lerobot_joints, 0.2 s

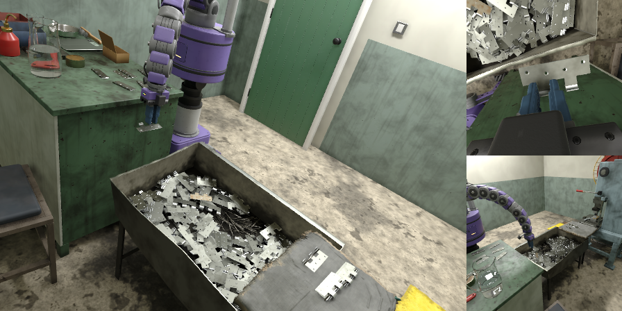R joints -15 27 -15 13 5 13 -48, 556 371 758, 8 7 -99, 100 -1 8, 17. Torso joints 138. Base. Camera 1273 1271 1344, -72 -48 -50, -65 72 24
{"j1.pos": -15.3, "j2.pos": 27.5, "j3.pos": -15.0, "j4.pos": 12.8, "j5.pos": 4.9, "j6.pos": 13.1, "j7.pos": -47.8, "grip.pos": 18, "t1.pos": 138.1, "forward.pos": 0.0, "left.pos": 0.0, "turn_left.pos": 0.0}

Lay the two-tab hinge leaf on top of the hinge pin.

{"j1.pos": -15.9, "j2.pos": 28.2, "j3.pos": -15.2, "j4.pos": 12.4, "j5.pos": 3.2, "j6.pos": 12.9, "j7.pos": -46.8, "grip.pos": 0, "t1.pos": 138.2, "forward.pos": 0.0, "left.pos": 0.1, "turn_left.pos": 0.0}
